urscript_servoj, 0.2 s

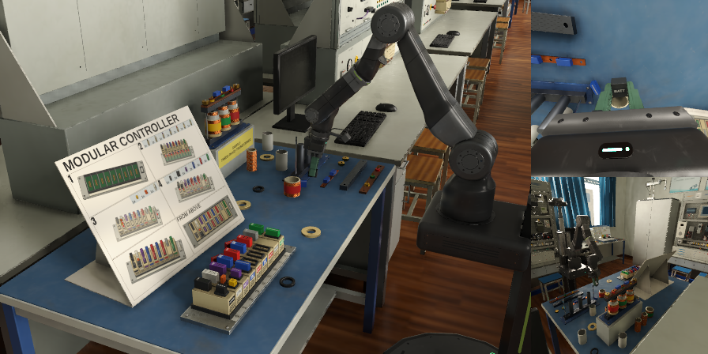R joints 0 44 92 3 37 165, 568 -63 100, 14 3 -99, -21 98 0, 26. Torso joints 488. Base. Camera -96 1613 886, 41 -81 -41, -89 -45 -1
servoj([0.0086, 0.7592, 1.6002, 0.0508, 0.6412, 2.8818])
rq_move(195)
set_torso([0.488])
set_base([0.000, 0.000, 0.0000])

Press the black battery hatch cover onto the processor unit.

servoj([-0.0504, 0.6778, 1.5882, 0.0722, 0.7418, 2.7376])
rq_move(255)
set_base([0.000, 0.000, 0.0001])
